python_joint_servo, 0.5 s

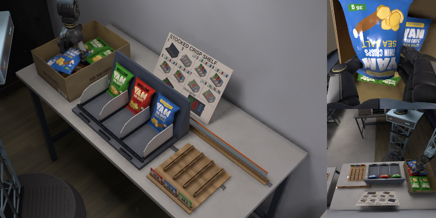R joints -52 63 5 109 -18 8 -62, 371 478 138, -2 1 -100, -70 71 3, 76, tips 0 -52 176, 30 47 178, 0 47 178, -30 45 178. Torso joints 872. Base. Camera 553 -1256 1472, 11 69 -72, 99 -16 0
arm.servo_j([-0.908, 1.103, 0.083, 1.905, -0.319, 0.144, -1.084])
arm.gripper.move(0.076)
arm.move_thumb(0.000, -0.052, 0.176)
arm.move_index(0.030, 0.047, 0.178)
arm.move_middle(0.000, 0.047, 0.178)
arm.move_ring(-0.030, 0.045, 0.178)
torso.move(0.872)
base.move(0.000, 0.000, 0.000)

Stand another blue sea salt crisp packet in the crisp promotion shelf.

arm.servo_j([-0.936, 1.022, 0.069, 1.946, -0.316, 0.188, -1.063])
arm.gripper.move(0.073)
arm.move_thumb(0.000, -0.052, 0.175)
arm.move_index(0.030, 0.045, 0.178)
arm.move_middle(0.000, 0.046, 0.178)
arm.move_ring(-0.030, 0.044, 0.178)
